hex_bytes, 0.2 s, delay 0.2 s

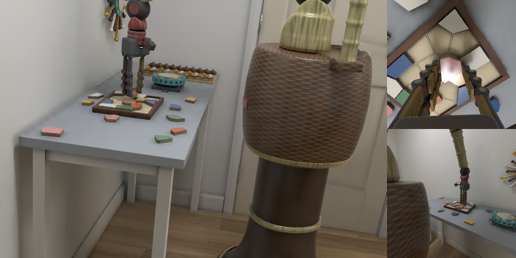R -174 400 1655, 0 100 0, 68 0 73, 40. Base. Camera 457, 3 30 95, 99 -10 0

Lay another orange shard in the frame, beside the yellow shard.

802802844800800800B9E800800800
